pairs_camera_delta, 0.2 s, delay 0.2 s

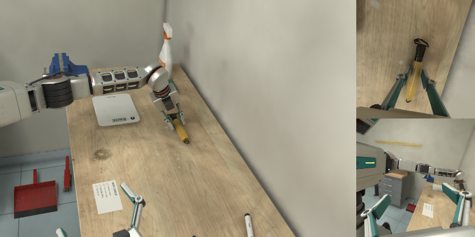R -182 192 739, -57 -47 68, 79 -54 29, 144. L -5 17 1409, 30 65 70, 90 -44 3, 35. Camera 1753, 9 -81 -58

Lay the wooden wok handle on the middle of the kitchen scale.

R: position x=+0 y=+0 z=+0 | L: position x=+1 y=+2 z=+4 rotation rx=+0.4 ry=-0.1 rz=+0.2
